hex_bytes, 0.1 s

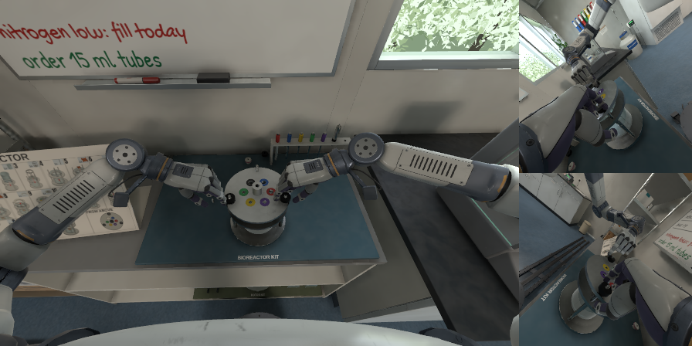R 74 456 294, -34 94 -3, -94 -34 -9, 26, tips 15 19 124, 15 76 126, 6 43 74, -10 41 66, -21 39 60. L -123 455 280, 34 94 -3, -94 34 8, 26, tips 15 -18 125, 17 -76 126, 7 -43 74, -10 -40 66, -21 -39 60. Base. Head 0 50. Camera 1434, 0 77 64, 100 0 0

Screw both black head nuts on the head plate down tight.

800800800800800800BAA80080080080080080080080080080080080080080080079880380A800800800BFE800800800800800800800800800800800800800800800800800800800800
